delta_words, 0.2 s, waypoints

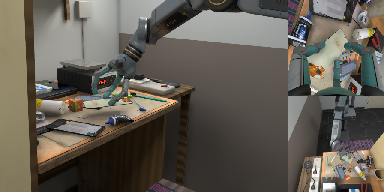R -122 276 893, -54 82 -19, -68 -28 68, 60, tips 0 -40 146, 29 16 145, -34 24 146. Camera 341, 1 29 96, 100 -3 0

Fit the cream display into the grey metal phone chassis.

R left 22 up 10 near 20 cw 13 close 15t500505499i500500500m506493498
